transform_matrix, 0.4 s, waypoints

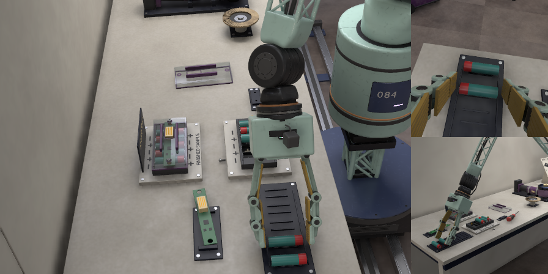R 753 -422 42, 58 0 -82, 0 -100 0, 86. Camera 1418 -556 933, -74 -1 -68, 4 100 -6
matrix: 0.818 -0.001 0.576 0.753 0.000 -1.000 -0.002 -0.422 0.576 0.001 -0.818 0.042; gripper: 0.086

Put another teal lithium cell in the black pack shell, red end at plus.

matrix: 0.826 -0.002 0.564 0.752 -0.003 -1.000 0.001 -0.422 0.564 -0.003 -0.826 0.040; gripper: 0.044
